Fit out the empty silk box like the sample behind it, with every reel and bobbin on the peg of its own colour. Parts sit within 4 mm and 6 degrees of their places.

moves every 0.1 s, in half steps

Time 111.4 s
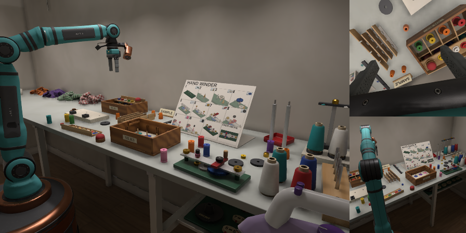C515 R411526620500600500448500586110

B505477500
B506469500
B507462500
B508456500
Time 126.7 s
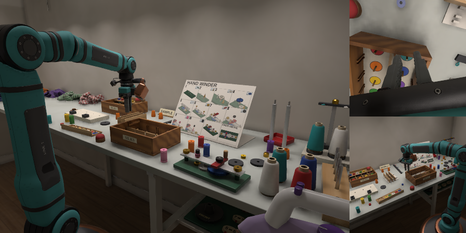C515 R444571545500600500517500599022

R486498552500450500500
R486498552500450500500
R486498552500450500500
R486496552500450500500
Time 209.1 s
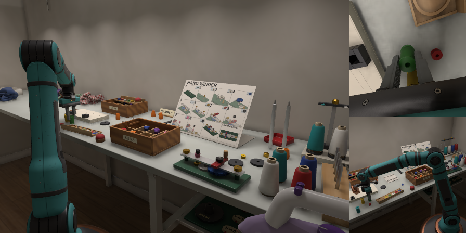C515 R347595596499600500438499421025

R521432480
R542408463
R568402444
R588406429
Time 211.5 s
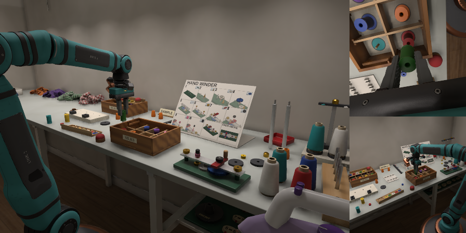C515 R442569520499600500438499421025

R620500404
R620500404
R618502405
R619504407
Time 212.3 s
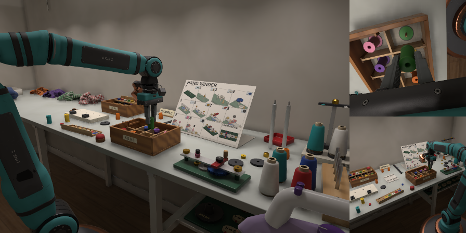C515 R478570491499600500438500421025

hold
hold
hold
hold
R498516501
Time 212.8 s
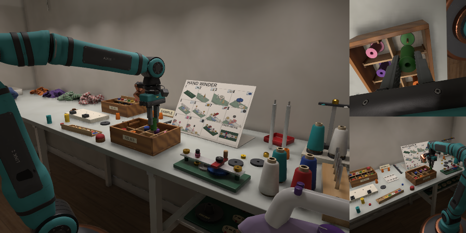C515 R480571489500600500438500421025

R496534502
R496554502
R498562501502500499500
R499560498
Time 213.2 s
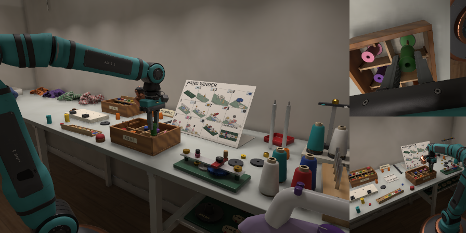C515 R480578489500600500438500421025

R499552498
R499542498
R497536499
R498536501
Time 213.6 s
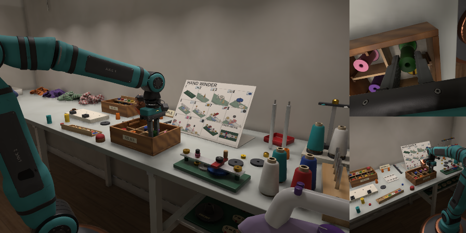C515 R480586489500600500438500421025

R497536499
R499530498
R499522498
R499514498
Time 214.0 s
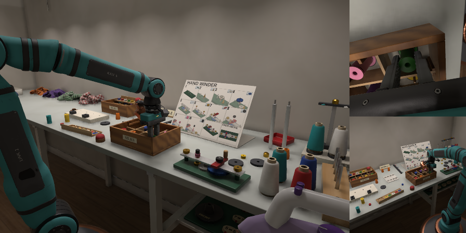C515 R480592489500600500438500421025

hold
hold
hold
R497498499500500500511
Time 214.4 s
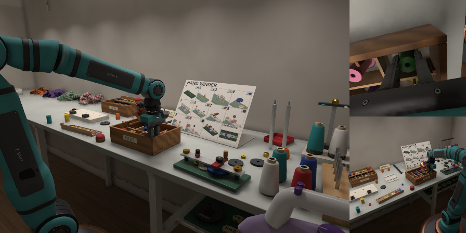C515 R480593489500600500438500421025

hold
hold
hold
R500486500
R500462500
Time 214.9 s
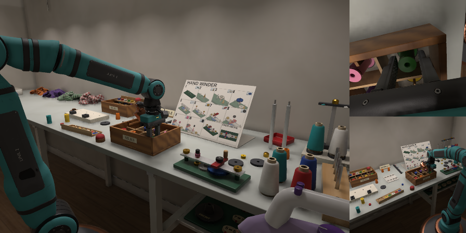C515 R480592489500600500438500421036

R500430500
R497400499
R485394510
R465408524
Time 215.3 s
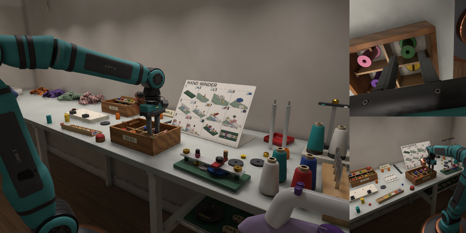C515 R480579490500600501438500421036

R438438547500500500512
R414464565
R397484581
R387494588
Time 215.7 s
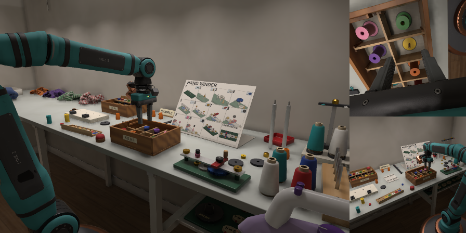C515 R469571499500600500438500421048

R384498590
R382500591
R382500591
R382500591
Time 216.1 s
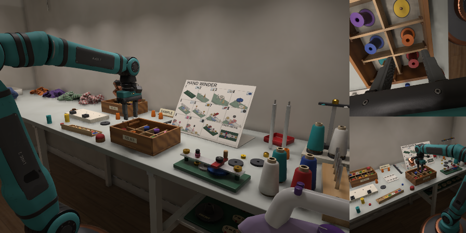C515 R450571513501600500438500421048

R382500591
R382500591
R382500591
R382500591
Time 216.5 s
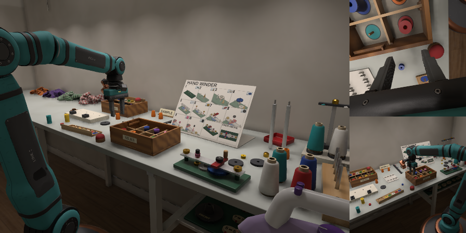C515 R432571528501600500438500421048

R382500591
R382500591
R383500592
R384500590
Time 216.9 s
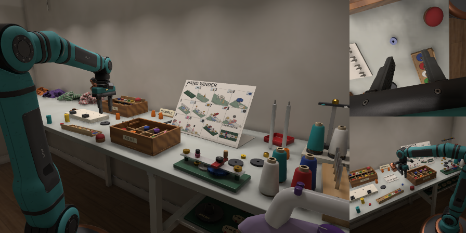C515 R413571543501600500438500421048

R384500590
R384500590
R382498591
R382500591
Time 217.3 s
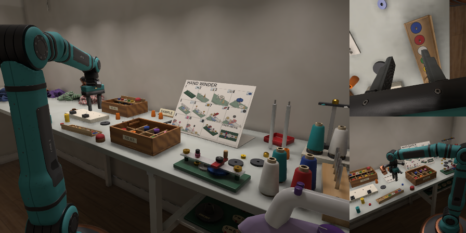C515 R395571558501600500438500421048

R384500590
R384500590
R384500590
R384502590
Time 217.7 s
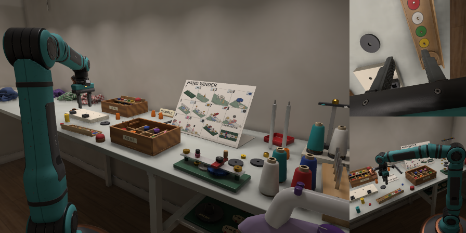C515 R377571572500600500438500421048

R384506590
R384510590
R386514589
R386518589
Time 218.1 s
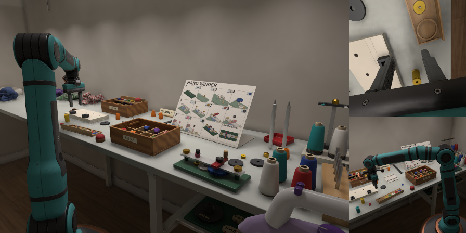C515 R358573587500600500438500421048

R388526585
R392536583
R405542570
R430546553
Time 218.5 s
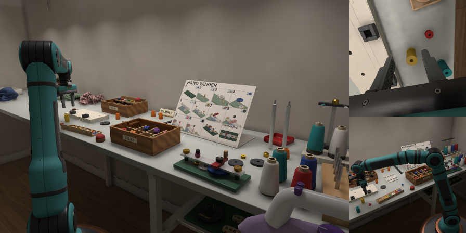C515 R341578601500600500438500421048

R457538530
R479522513
hold
hold
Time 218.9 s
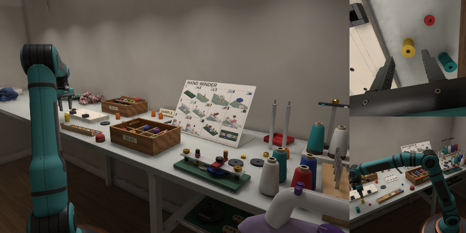C515 R336583605500600500438500421048

R499498498
hold
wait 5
R500512496
R500528496
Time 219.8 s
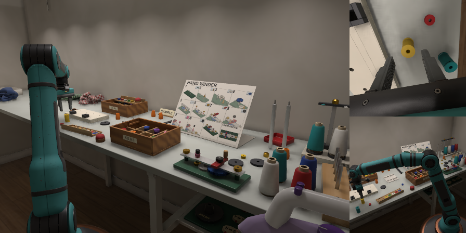C515 R335584605500600500438500421048

R500544496
R500550496
R500546496
R501536497
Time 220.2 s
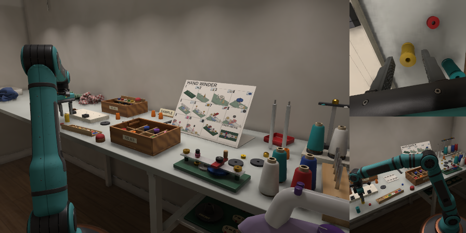C515 R336592605500600500438500421048

R501524497
R499514498
hold
hold
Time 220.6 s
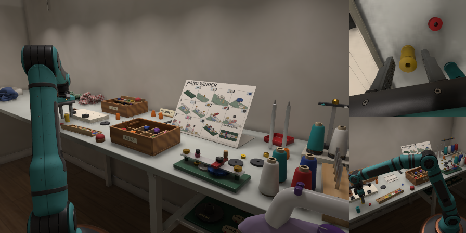C515 R336595605500600500438500421048

hold
R499496498500500500460
R499496498500500500460
R499496498500500500460
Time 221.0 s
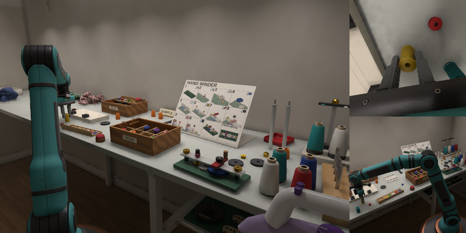C515 R336595605500600500438500421027

hold
R502484495
R505462493
R520434481
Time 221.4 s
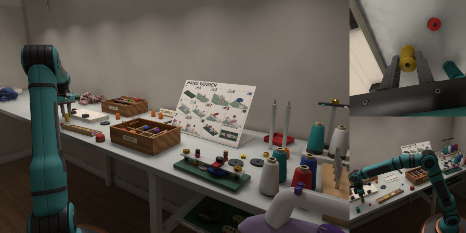C515 R336593605500600500438500421027

R543410465
R566402444
R586408430
R598422419
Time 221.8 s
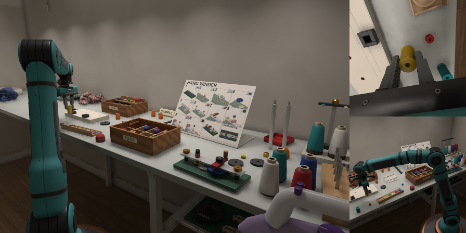C515 R346578596499600501438500421027

R604438414
R611452409
R613462408
R614472407
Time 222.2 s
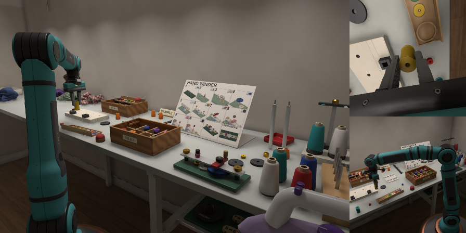C515 R364570582499600500438500421027

R616480406
R615488404
R615492404
R615496404
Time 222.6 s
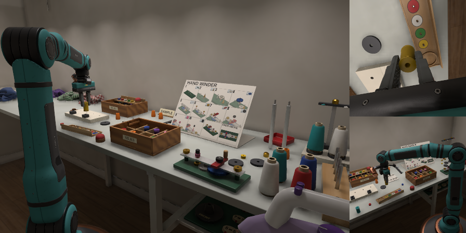C515 R383569567499600500438500421027

R618498405
R618498405
R618498405
R615498404
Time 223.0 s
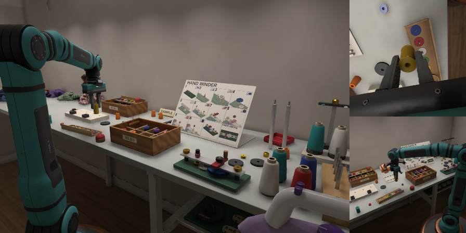C515 R402569552499600500438500421027

R615498404
R616496406
R618496405
R618498405
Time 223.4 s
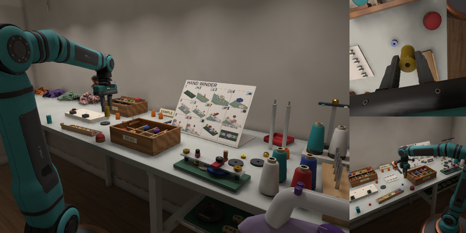C515 R420569537499600501438500421027

R618498405
R617498403
R618498405
R618500405
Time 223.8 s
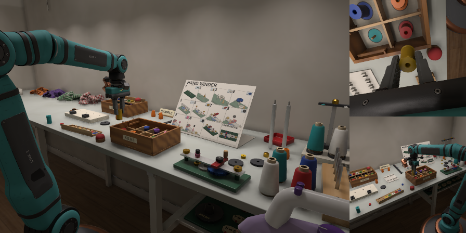C515 R439569522499600501438500421027

R618502405
R618502405
R616502406
R605504416
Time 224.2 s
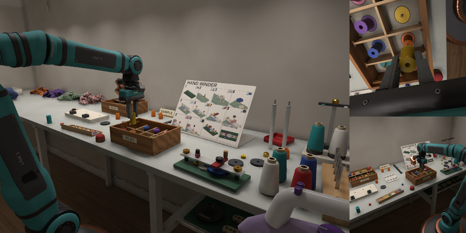C515 R458570507499600501438500421027

R587506432
R559506452
R534504474
hold
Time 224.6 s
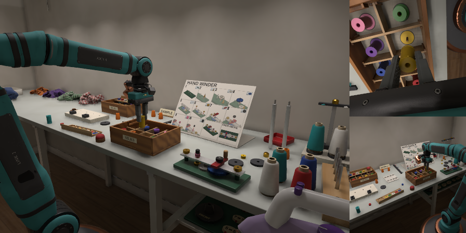C515 R467571499499600501438500421027

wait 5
R497498499
hold
hold
R497516499
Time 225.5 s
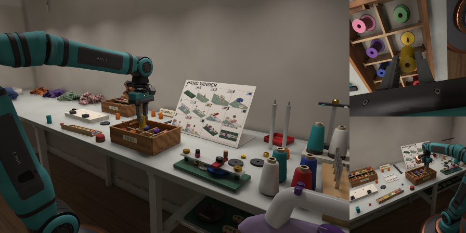C515 R468571499500600500438500421027

R497536499
R497556499
R498564501
R499560498
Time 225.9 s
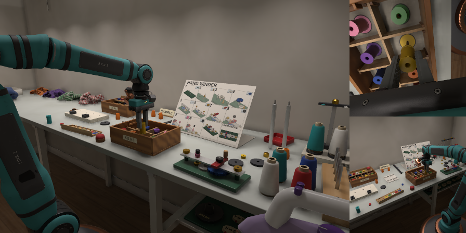C515 R467580499500600500438500421027

R499552498
R499542498
R497536499
R497534499
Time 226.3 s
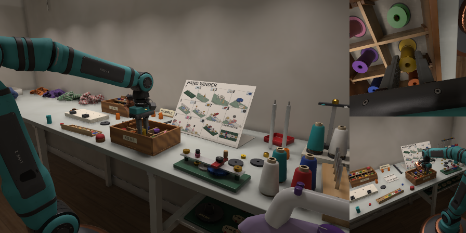C515 R467586499500600500438500421027

R499534498
R499530498
R499524498
hold
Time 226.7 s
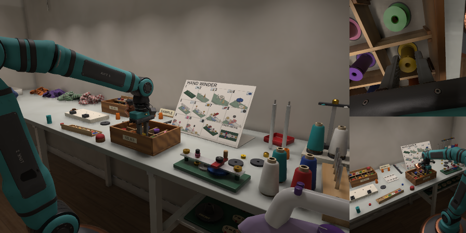C515 R467592499500600500438500421027

hold
hold
R500500500
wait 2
R497500499500500500510
hold
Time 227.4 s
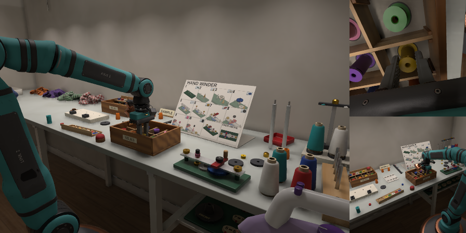C515 R468592499500600500438500421036

hold
R499498498
R499486498
R499462498
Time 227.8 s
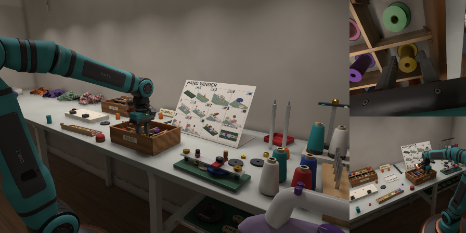C515 R467592499500600500438500421037

R497430499
R497400499
R484394508
R464406522
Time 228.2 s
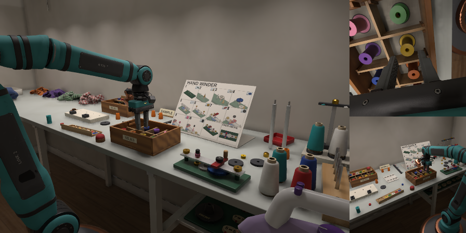C515 R466577500500600500438500421037

R435436539500500500512
R408464557
R388486567
R378494574
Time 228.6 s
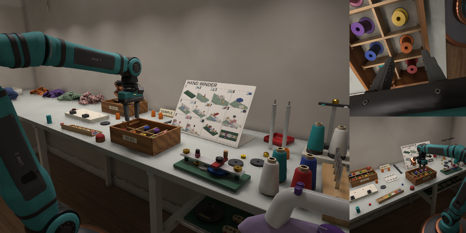C515 R453571509500600500438500421049

R374498574
R373498577
R372500575
R373500577
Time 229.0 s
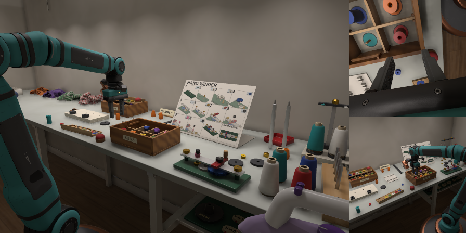C515 R433571521501600500438500421049

R373500577
R373500577
R373500577
R373500577
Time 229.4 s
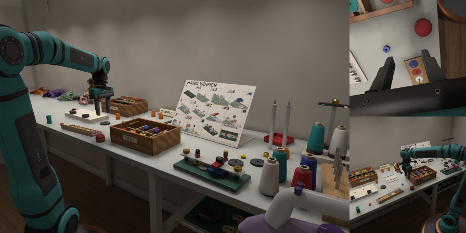C515 R413571534501600500438500421049

R373500577
R373500577
R373500577
R375500576
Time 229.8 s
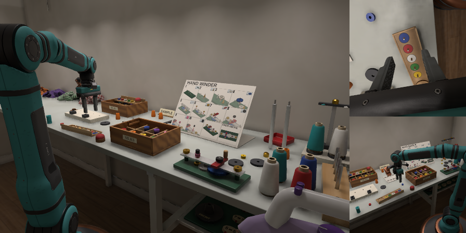C515 R393571547501600500438500421049

R375498576
R374498574
R372500575
R372500575
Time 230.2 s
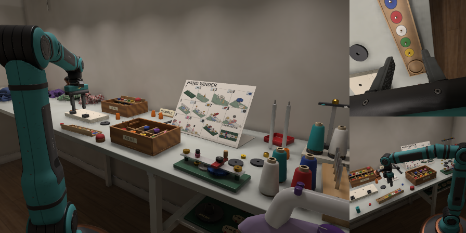C515 R373571559500600500438500421049

R375500576
R375500576
R375500576
R375504576
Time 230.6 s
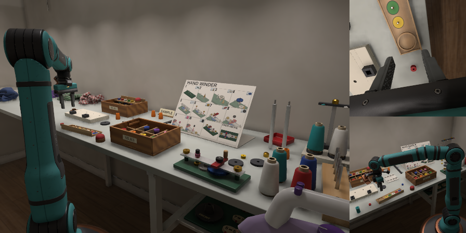C515 R353571572500600500438500421049

R375506576
R377510575
R376514574
R376518574
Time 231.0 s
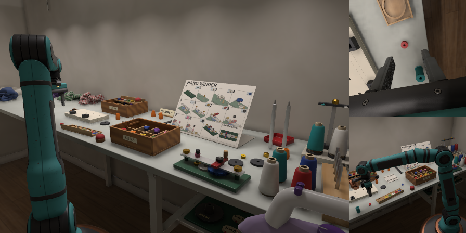C515 R336573583500600500438500421049

R378526573
R383536570
R400542559
R426546544
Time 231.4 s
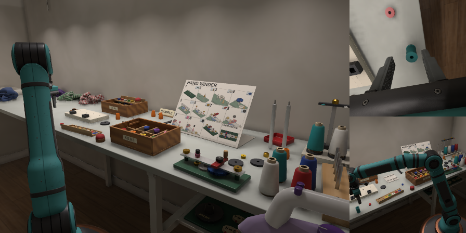C515 R317578595500600500438500421049

R454538525
hold
R490508503
hold
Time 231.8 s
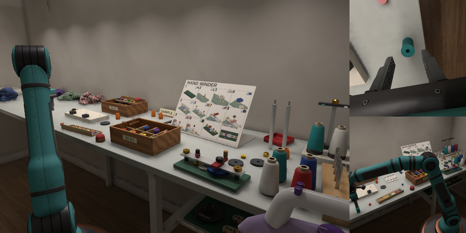C515 R311583598500600500438500421049

R499498498
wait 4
R500496496
hold
hold
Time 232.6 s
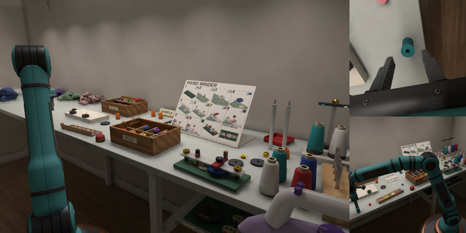C515 R311583598500600500438500421049

R500512496
R502530495
R502546495
R501550497
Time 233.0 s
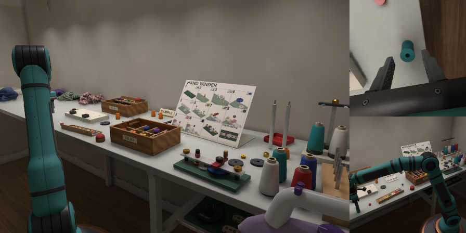C515 R311588598500600500438500421049

R501544497
R499536498
R499524498
R499514498
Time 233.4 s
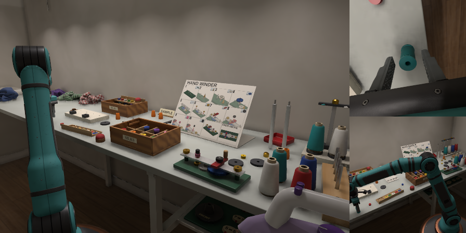C515 R311594598500600500438500421049

hold
hold
hold
R499498498500500500460
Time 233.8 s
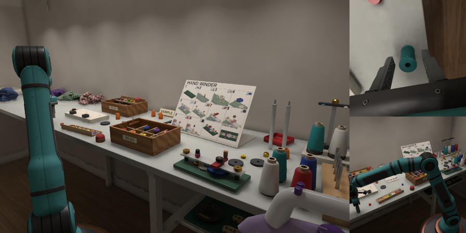C515 R311595598500600500438500421047

R499498498500500500460
R499498498500500500464
hold
R502484495
R506462495
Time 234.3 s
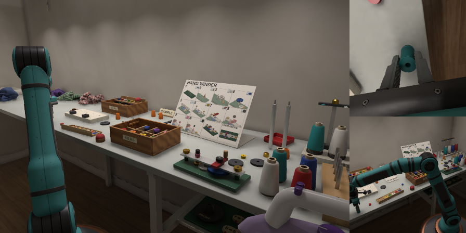C515 R311595598500600500438500421025

R522434487
R549410478
R579402465
R601406456
